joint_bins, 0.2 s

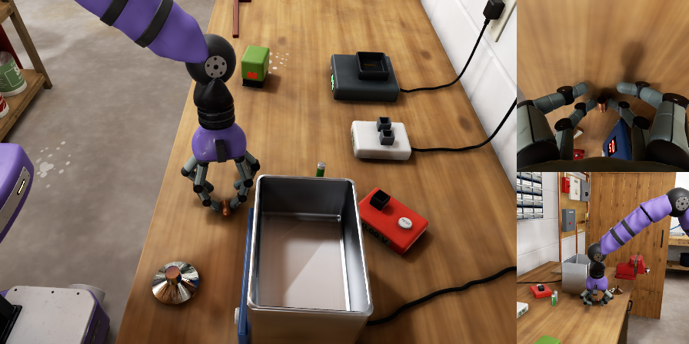R joints -22 40 -11 93 -12 49 9, 593 61 11, 6 -27 -96, 98 21 0, 36, tips 18 -26 131, 18 26 131, -18 14 148, -18 -18 147. Torso joints 532. Camera 676 -383 575, -3 67 -74, 100 6 1

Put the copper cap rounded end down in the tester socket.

128 127 128 128 128 129 128 74 128 128 128 128 128 128 128 128 128 128 128 128 128
